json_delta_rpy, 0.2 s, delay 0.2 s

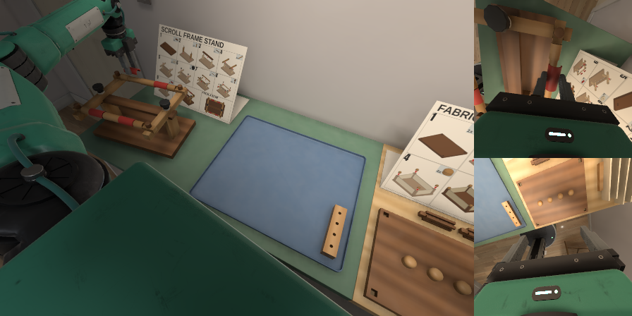R 462 -319 388, 0 0 -100, 0 -100 0, 110. L 483 817 207, 0 1 -100, 96 29 1, 25. Base. Head 37 53. Camera 114 46 649, 48 36 -80, 60 -80 0

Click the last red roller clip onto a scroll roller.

{"left": {"position": {"x": -0.2, "y": -1.4, "z": 0.0}, "grip": 0.01}}
